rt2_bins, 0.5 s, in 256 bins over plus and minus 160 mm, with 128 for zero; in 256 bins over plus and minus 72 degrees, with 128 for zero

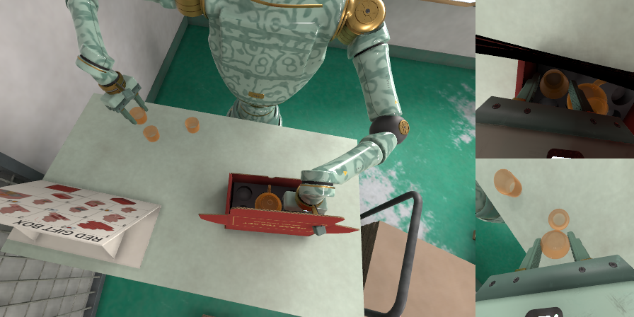R 359 -372 109, 4 24 -97, 97 -25 -2, 50. L 565 207 50, 18 2 -98, 15 -99 0, 57. Base. Camera 754 41 771, -43 -7 -90, -22 97 4

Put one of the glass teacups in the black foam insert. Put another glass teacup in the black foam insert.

0 176 218 136 126 128 96 161 119 136 190 128 128 128 161 128 128 128
